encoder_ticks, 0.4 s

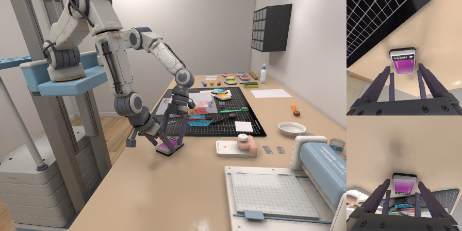R joints 32 59 110 71 32 -160, 672 -284 29, 25 43 -87, -87 50 -1, 80. L joints -35 79 51 36 54 -108, 694 -244 38, -24 -41 -88, 86 -51 0, 80. Torso joints 762. Camera 840 -888 420, -18 90 -39, 98 16 -8
2409,2721,3303,2858,2411,222,80,1651,2943,2631,2456,2657,817,80,762

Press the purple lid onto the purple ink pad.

2466,2571,3354,2680,2469,370,80,1687,2813,2712,2430,2713,823,80,762
